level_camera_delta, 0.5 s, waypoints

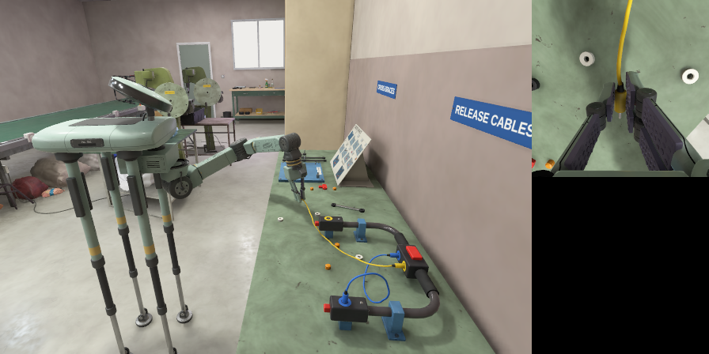R 138 541 1153, 19 98 -7, -92 15 -36, 12. Base. Camera 633, -1 36 93, 100 2 0

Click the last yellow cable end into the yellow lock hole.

R490392467475453448488 B500500500
